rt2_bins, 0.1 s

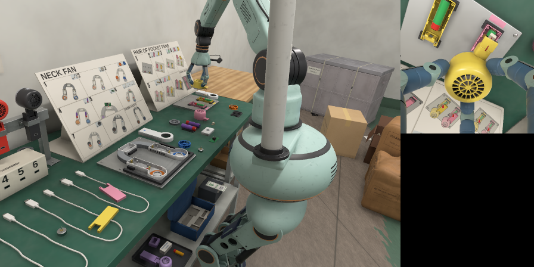R 431 -346 926, 1 1 -100, -6 100 1, 47, tips 0 -31 146, 28 16 146, -27 16 146. Base. Camera -219 864 1315, 41 -80 -44, -87 -49 8

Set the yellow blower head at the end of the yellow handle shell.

0 128 128 128 128 128 128 197 128 128 128 128 128 128 128 128 128 129 117 128
